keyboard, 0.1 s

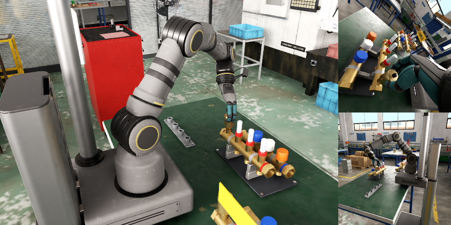R 193 462 847, 0 100 0, -4 0 -100, 27, tips 13 18 104, 21 57 105, 5 58 105. Base. Camera 620, -2 46 89, 100 4 0

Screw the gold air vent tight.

> d1 e1 x15
